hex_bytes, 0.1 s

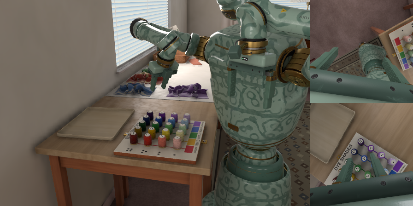R 3 330 1089, -22 90 38, 87 0 50, 42. L 240 248 696, 0 100 0, -51 0 86, 110. Base. Camera 524, -1 35 94, 100 3 0

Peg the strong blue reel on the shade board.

done
